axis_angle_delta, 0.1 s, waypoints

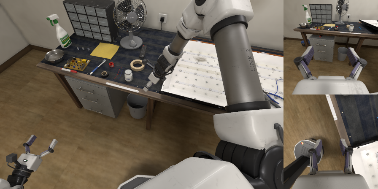R 571 -305 150, 28 22 -93, 43 -90 -8, 54. L 531 270 116, 80 -60 -7, -60 -80 -2, 96. Camera 122 -33 766, 54 -27 -80, -45 -89 0

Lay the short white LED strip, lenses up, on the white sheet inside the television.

right position: 6.8 4.1 0.2; rotation: 0.24 -0.61 0.75 7.6; gripper: 4.3
left position: 0.0 -0.1 0.0; rotation: -0.16 -0.87 -0.46 0.1
